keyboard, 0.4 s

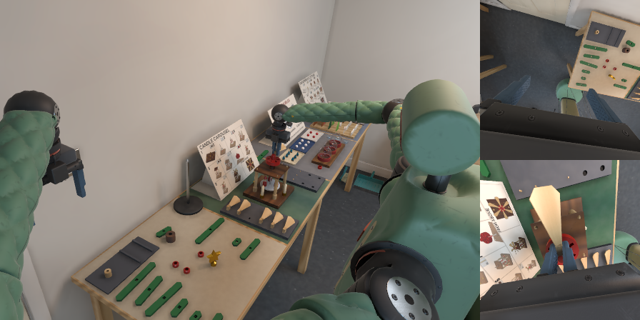R 230 817 1494, 1 100 -1, 86 -1 -51, 11. L -366 476 585, 0 100 0, 51 0 86, 110. Base. Camera 1051, 3 50 86, 100 -6 0

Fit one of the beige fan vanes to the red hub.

R> a1 f13 x11
